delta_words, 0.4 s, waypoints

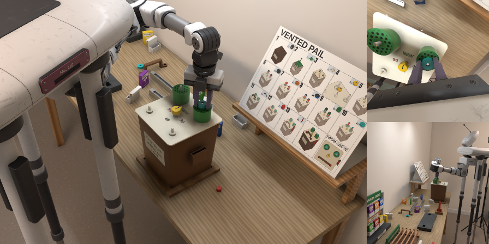R 71 814 1038, 0 100 0, 95 0 -30, 28. Base. Camera 1117, 1 65 76, 100 -1 0

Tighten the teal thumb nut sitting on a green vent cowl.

R cw 52 close 28 B500500500
